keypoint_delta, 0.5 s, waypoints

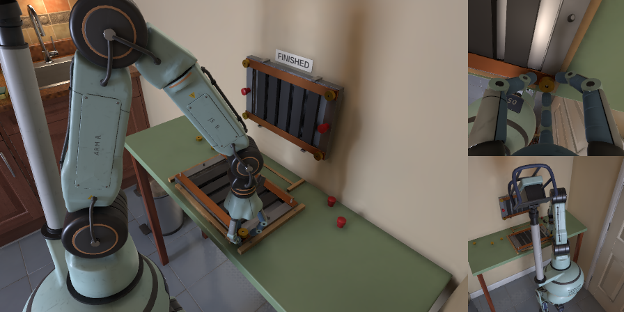R 14 634 518, 0 100 0, 46 0 -89, 37, tips 0 -26 146, 23 13 146, -22 14 146. Base. Camera 677, -1 59 80, 100 2 0

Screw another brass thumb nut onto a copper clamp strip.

R486476543489501485513501515t500500500i500500501m500500501 B500500500
